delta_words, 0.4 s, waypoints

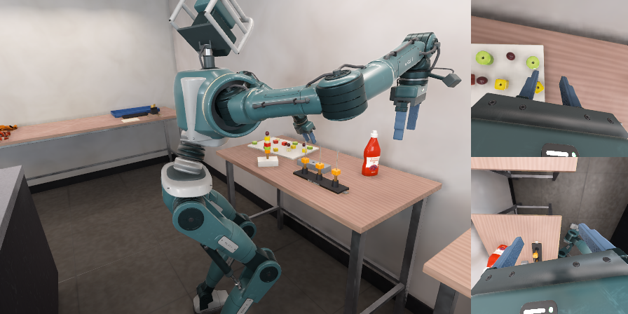R 445 211 723, 0 100 0, -69 0 -72, 110. L 375 439 1411, 44 87 22, 45 0 -89, 42. Base. Camera 518, -2 34 94, 100 6 0

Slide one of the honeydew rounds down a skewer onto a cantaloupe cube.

R down 1 tipaway 0 L right 11 down 27 away 52 tipaway 0 B500500500
